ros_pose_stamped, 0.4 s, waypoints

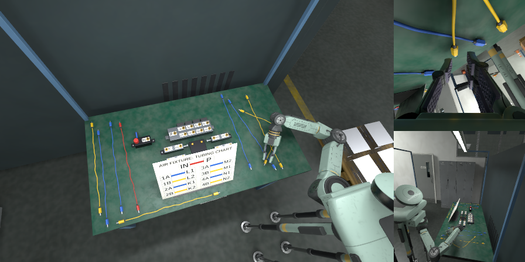R 497 127 47, -69 27 -67, -63 -68 37, 27. Base. Camera 277 730 1189, 39 -18 -90, -27 -96 8
pose: {position: {x: 0.4974, y: 0.1266, z: 0.0467}, orientation: {x: 0.822, y: -0.400, z: -0.403, w: 0.030}}
gripper: {position: 0.0269}
base: {forward: 0.0000, left: 0.0000, turn_left: 0.000}

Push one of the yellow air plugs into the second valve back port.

pose: {position: {x: 0.4964, y: 0.1274, z: 0.0220}, orientation: {x: 0.824, y: -0.402, z: -0.398, w: 0.035}}
